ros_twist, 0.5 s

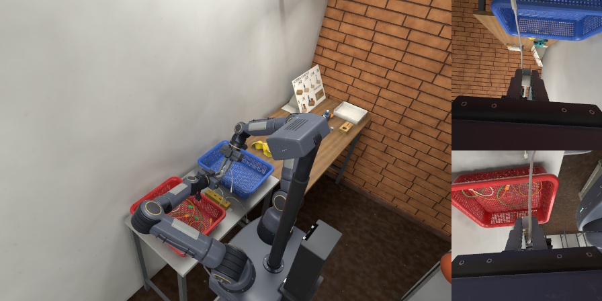R 415 -177 1083, -1 61 -79, -100 -1 0, 14. L 415 -155 1067, 0 -93 -37, 100 0 0, 14. Base. Camera -246 674 2157, 46 -60 -66, -76 -65 6

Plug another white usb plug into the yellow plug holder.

right_twist: {linear: {x: 0.000, y: 0.000, z: 0.000}, angular: {x: 0.00, y: 0.00, z: 0.00}}
right_gripper: {position: 0.000}
left_twist: {linear: {x: 0.000, y: 0.001, z: 0.001}, angular: {x: 0.00, y: 0.00, z: 0.00}}
left_gripper: {position: 0.030}
cmd_vel: {linear: {x: 0.000, y: 0.000}, angular: {z: 0.000}}
